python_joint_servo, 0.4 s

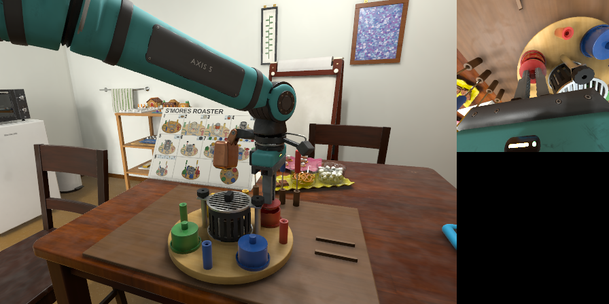R joints 31 2 109 0 69 -119, 575 -307 93, 0 0 -100, -100 4 0, 13. Camera 36 -459 359, 87 41 -27, 42 -91 -3
arm.servo_j([0.540, 0.038, 1.897, 0.003, 1.205, -2.074])
arm.gripper.move(0.013)

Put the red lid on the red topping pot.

arm.servo_j([0.540, 0.045, 1.915, 0.002, 1.178, -2.074])
arm.gripper.move(0.009)
